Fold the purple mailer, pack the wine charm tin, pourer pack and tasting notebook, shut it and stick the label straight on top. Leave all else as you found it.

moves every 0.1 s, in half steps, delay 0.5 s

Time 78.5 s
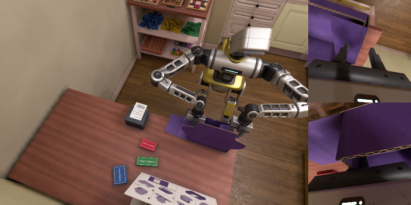C560 R551799372483587454594500466003e499742433 L606784359481595475594510467043e689721370

L514524491493500494490
L520516492499498494490
L524516491502496492490
L527516490502496492490
L529516490500496492490
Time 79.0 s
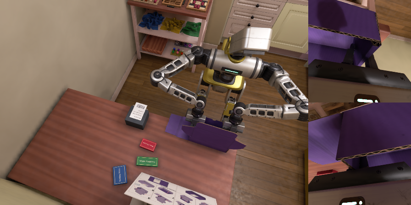C560 R551799372483587454594500466003e499742433 L603794356488587452595496468028e677723366

L529516490500494490490
L529516490501494488495
L531520488
L533524489499494487496
L534534487
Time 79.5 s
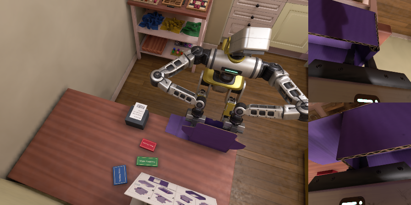C560 R551799372483587454594500466003e499742433 L603794356484586451594498465023e678724366

L533544489
L533556489503492486500
L535564489
L537558488503492484504
hold
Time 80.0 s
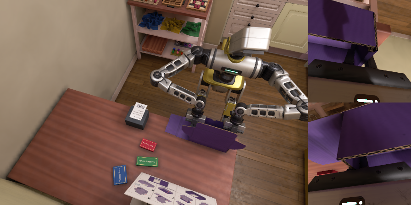C560 R551799372483587454594500466003e499742433 L604794356483585450594498465024e679724367

hold
hold
L537546488
hold
hold
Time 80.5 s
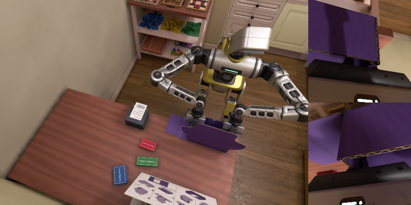C560 R551800372484588455594500466003e499742433 L603798356482585450594499465024e679726366

L536532487
L535518489
L531504490501494486505
L529494490501494486490
L523492489
L519498490500496492490
L517502489499496494491
L514504493499496494494
L512502492499496496494
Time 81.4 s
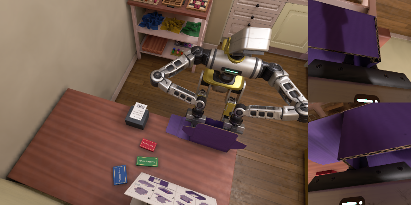C560 R552799371484587454594500467003e499742433 L605797356485586451594497466023e679726366

L512504492499496496508
L514508491
L510512494
L509518496
L509524496
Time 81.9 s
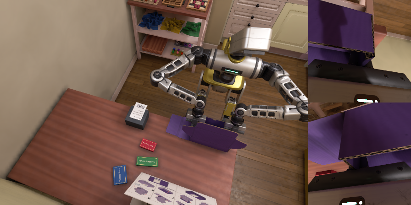C560 R552799371485587453594499467003e499742433 L606796355487586451594495467009e679725367

L509528498
L509534498
L509540496
L509544496
L510544494
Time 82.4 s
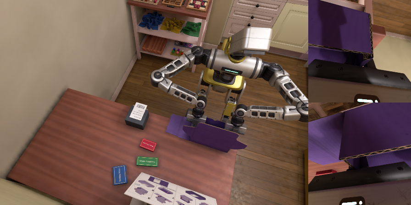C560 R552799371483587453594500466003e499742433 L607797355488586450594495467019e680725366

hold
hold
L503528488498500502500e496508499
L497514487497502505500
L493502486496502507500
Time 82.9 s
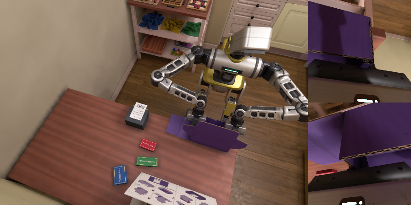C560 R552799372483586452594500466003e499742433 L607799355488587452594495467018e679726366

R495514503500500500519 L491492486498502508482
R495514503498500502500 L492494488
hold
hold
R501508504 L500500498500498502500
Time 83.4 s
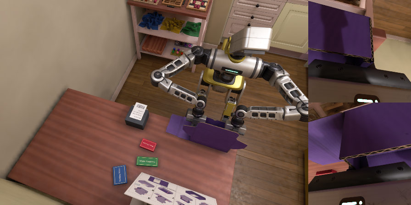C560 R552799371484587453594500466003e499742433 L607799355486588454594497466018e680725366

R506476510 L500504498
R511440517 L500508498500498502500
R509412516
R504416519500502498478
R489444522506510483500
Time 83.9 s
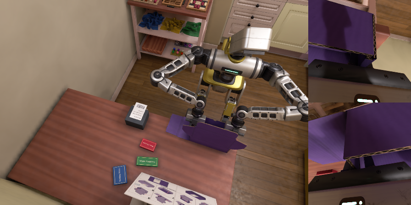C560 R551799372483587453594500466021e499742433 L605798354483587453594499465009e681725367

R476476527514518466500
R465496529517522459500
R463502531520522457500
R460504532520522455500
R460504532518522455500
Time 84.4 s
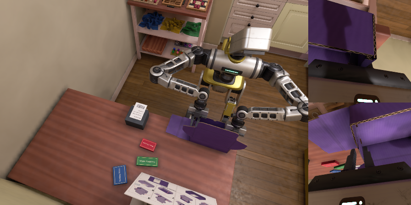C560 R553782376484587454594498465005e498734434 L605798353483587453594500466009e681726367

R460502532518522457500
R460502532520522457500
R463504531520522455500
R463506531518522457500
R460512532513522460500
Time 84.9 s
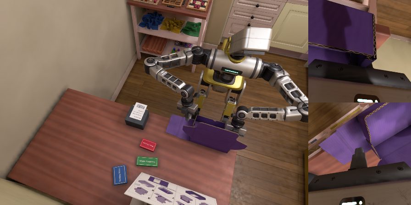C560 R543781384513594469578471445000e489736453 L605798353483587453594500466009e681726367

R455522535508520463500
R448540542494520470500
R441556546482520480500
R445566545478518487500
R455572535482516490500
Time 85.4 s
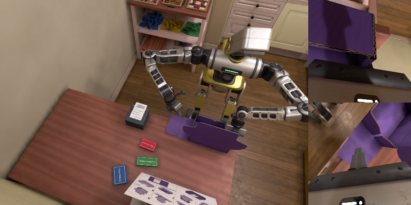C560 R532782393545587478549456425000e486739472 L605798353483587453594500466009e681726367

R477576520489510494500
R497572505
R504546499
hold
hold
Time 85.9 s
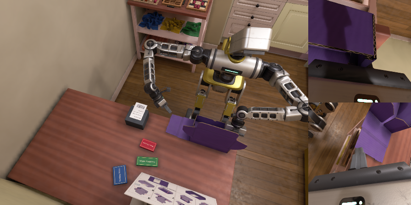C560 R518795404558572461524439424000e489739494 L605798353483587453594500466009e681726367

hold
R500500498
R505498497
R523490489
R541478480
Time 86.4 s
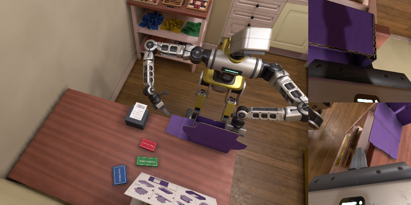C560 R517807406558569457521436426000e489739495 L605798353483587453594500466009e681726367

R545460483
R535446489
R530440486502498498500
R527440479505494497500
R531444472507488497500
R534448468507482497500
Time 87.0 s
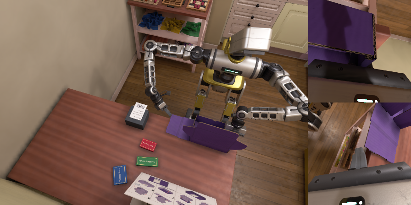C560 R522804404558569457521437426000e489740494 L605798353483587453594500466009e681726367

R538458465500472500500
R545470463493466503526e490504424
R550478460488466508500e495504427
R548482459485468513540e499506430
R541492464486470517530e500498436
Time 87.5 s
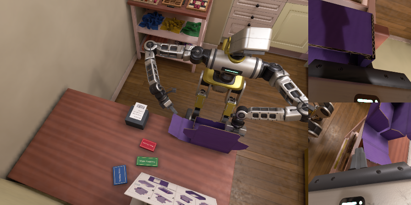C560 R530789399560570462523439424000e488740491 L606798353485587453595500469009e681726367

R532496468487474524533e502492443
R524502473488476528500e506494446
R519506478490476528512e507496450
R513506478493482531500
R509506479494490536500
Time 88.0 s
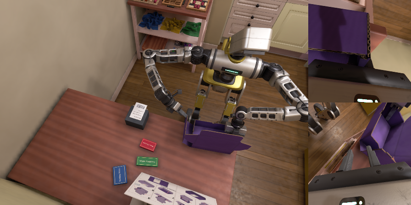C560 R541781391565572476547437438039e486741474 L607798353489588453596497471011e680725366

R511504478494494538500
R513504476491494539500
R515508477491494539500
R513512478491494539486
R511516478489498539500
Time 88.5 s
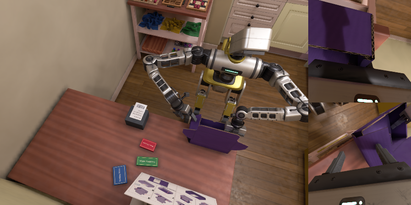C560 R547780384550584481573447457084e488740459 L605798353485587453595499468009e681726367

R513516480488502536471
R514518483486504536500
R514522483484504535488
R511540480483504529500
R500554480483502521500
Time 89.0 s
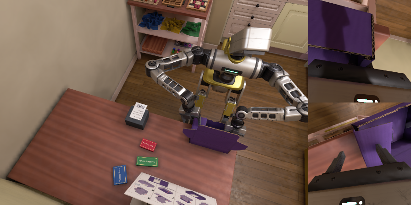C560 R551782378519595476590473466083e492735445 L605798353484587453595500468009e681726367

R494564482486502519500
R493556486488500518484
R488538497495500513500
R487520503501500506490
R487508505502500502490
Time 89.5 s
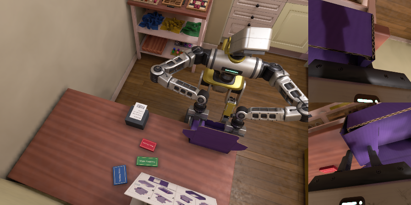C560 R555785374489592462594497466042e499732433 L605798353485588454595500468009e680726367

R487506505502502502490
R482506506502502502490
R481508504503502505492
R485508503503504505494
R485508503503504505506
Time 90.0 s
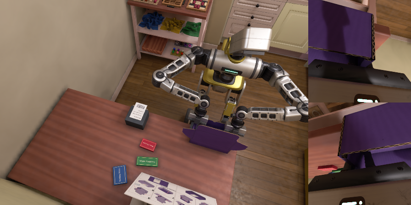C560 R553796371478586454594506466021e501737429 L605798353484587453594500467009e681726367

R483510504
R487514503e500498500
R487522503e503502497
R487532503
R489538504
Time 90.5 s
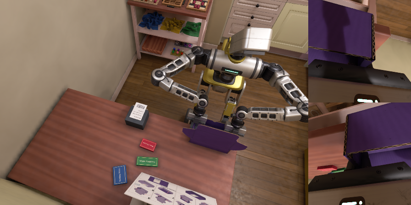C560 R552796372480586453594504467011e500737431 L605798353484587453594500467009e681726367

R487544505
R487542503
hold
hold
hold
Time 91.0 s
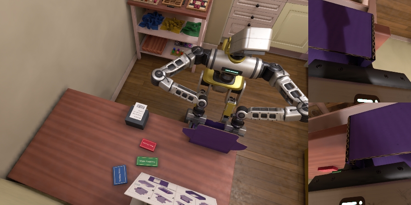C560 R551798372479586453594505467019e500737432 L605798353484587453594500467009e681726366

R485538501
R488530497497502503527
R492514492496500499500
R495496487495500497500
R498480481491498496500
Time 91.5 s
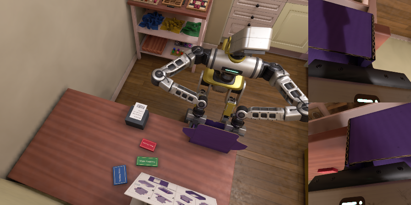C560 R551799373480587455594505467019e500738431 L605798353483586452594500467009e680726366

R504458491496500491500
R510430512507504487500
R509416526518508485500
R505412532520508484500
R484422533520508484500
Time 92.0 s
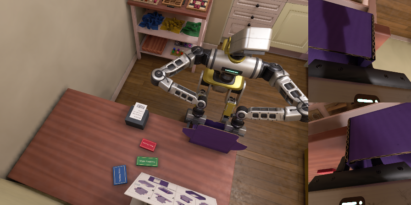C560 R551798372481588456594503467046e500737432 L605798353484587453594500467009e681726367

R452442532520510484500
R439460528520510484500 L499504494
R448474523515506487500 L494504482
R466486513510502494500 L488502463
R485496505 L480502442
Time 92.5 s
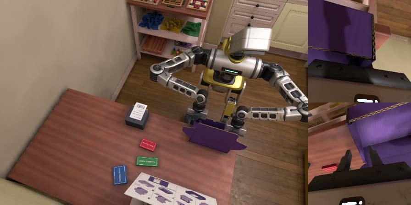C560 R552780375490593463593495463046e498729435 L605798353483587453594500466009e681726367

L478502432
R500502498500502500500 L476500431
L476500433
L475500435
L478500442498500500500
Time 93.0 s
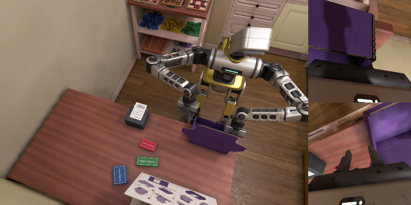C560 R540770382500597478589490456046e492727447 L604798350483587454594500465009e681726367

L484498453
L490498471498500502500
L494500489
hold
L500500500
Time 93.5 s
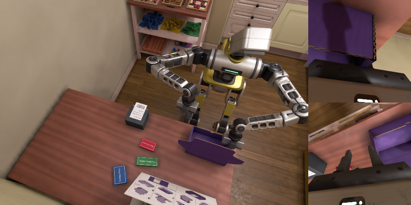C560 R540770382500598478589490455046e492727447 L597798333483587454594500466009e675728365

hold
R478500507498514498540 L500500500500500500531
R441500518498538491540
R414500526495554487538e474510580
R406500528495560487500e477512585
R408500529495562487500e485512579 L503478507
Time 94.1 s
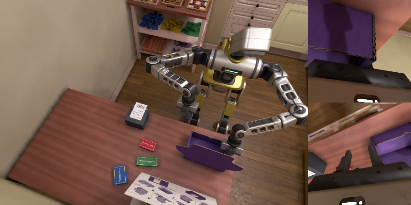C560 R540770382500598478589490455046e492727447 L595798326482587453594500465009e672729365

R408500529495562487500 L505438515
R408498529494562489500 L505408522
R408498529496560489500 L507400526e515446514
R408500529495560487500 L509422543e515450516
R408500529493560484500 L511458572
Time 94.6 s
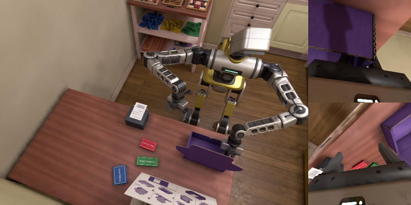C560 R524770387499597475567482428098e488730461 L595798326482587453594500465040e672729365

R408500529493560484500 L513486581
R408500529493560484500 L512496568
R408500529491560484500 L507500542
R408500529491560484500 L502502519
R408500527493558484500
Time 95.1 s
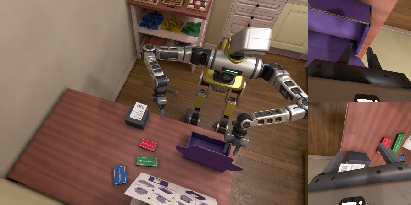C560 R499769395496596472514472405098e486733479 L596777333482586453594501465040e677717368

R408500527493558484500
R408500529492560482500
R408500529492560482500
R408498527490558481500
R408498527490558481500
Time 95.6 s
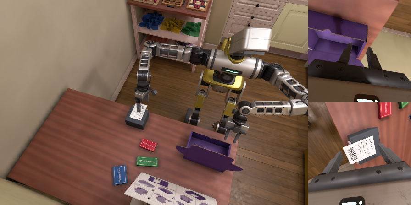C560 R474769403494594467457468416098e488736489 L599775348482586453594500465040e680714369

R408500529490558479500
R410500529490558479500
R410500527490558479500e498486463
R408500527490558481500
R417498523491552484500
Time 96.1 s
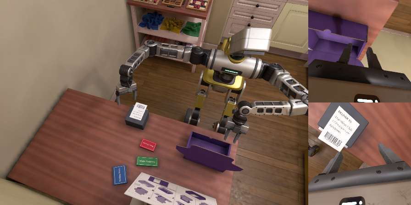C560 R449769410492593464414475455098e488736490 L599775348482587453594500465040e679714369

R437500517495540487500
R461498510495524493500
R483498502498510498500
hold
hold
